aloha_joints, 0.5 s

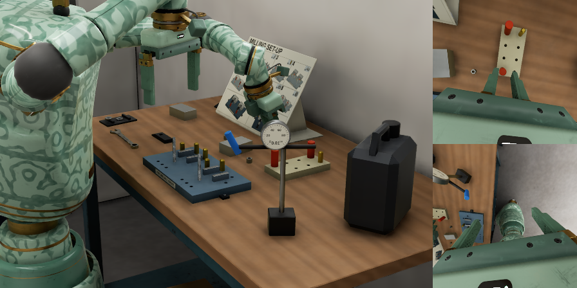R joints 148 67 -100 113 -119 147 -152, 397 -334 333, -1 0 -100, -61 -79 0, 110. L joints 104 12 -94 81 106 -108 -48, 611 59 106, 31 17 -94, 47 -88 0, 27. Torso joints 225. Base. Camera 525 -1628 716, -3 93 -35, 100 3 -1
[1.815, 0.216, -1.640, 1.410, 1.842, -1.887, -0.838, 0.25, 2.590, 1.170, -1.739, 1.964, -2.085, 2.569, -2.654, 1.00, 0.225, 0.000, 0.000, 0.000]

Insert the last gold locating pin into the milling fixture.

[1.741, 0.105, -1.564, 0.964, 1.603, -1.706, -1.285, 0.25, 2.590, 1.170, -1.739, 1.964, -2.085, 2.569, -2.654, 1.00, 0.225, 0.000, 0.000, 0.000]
